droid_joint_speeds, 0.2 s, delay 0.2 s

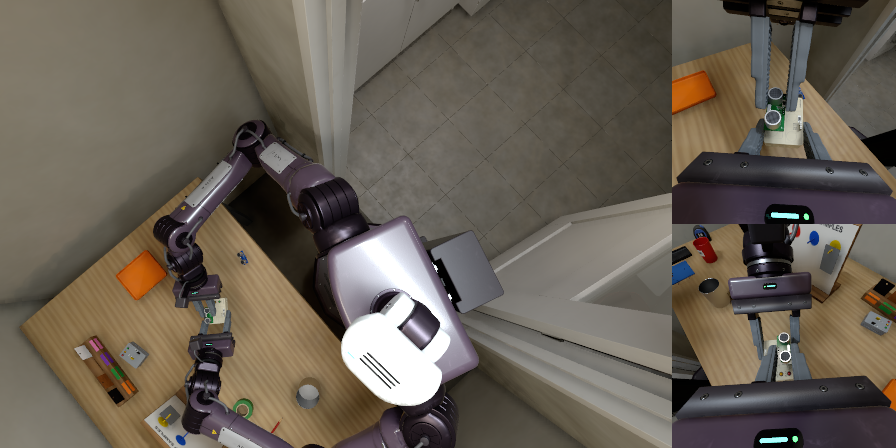R joints 23 54 -27 108 -65 -2 -135, 484 -151 999, 25 66 -71, 94 -34 2, 19. L joints 66 12 -82 64 -59 19 -151, 480 -128 950, -25 -69 -68, -94 34 0, 49. Torso joints 825. Base. Camera 109 -116 2091, -4 -9 -99, -90 43 0

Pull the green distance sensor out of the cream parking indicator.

[0.00, 0.00, 0.00, 0.00, 0.00, 0.00, 0.00, 1.00, 0.00, 0.00, 0.00, 0.00, 0.00, 0.00, 0.00, 0.64, 0.000, 0.000, 0.000, 0.00]
